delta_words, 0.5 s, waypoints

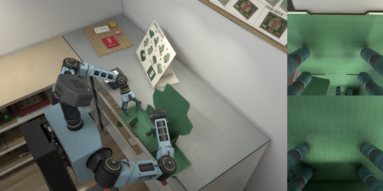R 71 1375 940, 7 100 5, -55 0 83, 63, tips 18 -40 131, 19 40 131, -19 40 131, -19 -40 131. L -95 1363 1133, 30 85 -44, 83 0 56, 64, tips 19 40 131, 19 -40 131, -19 -41 131, -19 40 131. Base. Camera 1394, -2 73 68, 100 2 0

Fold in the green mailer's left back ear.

R down 8 near 1 tipaway 0 open 4t501499501i500503501m500500500r500500500 L right 69 down 1 away 31 tipaway 0 open 1t500500501i500500500m500501500r500500500 B500500500
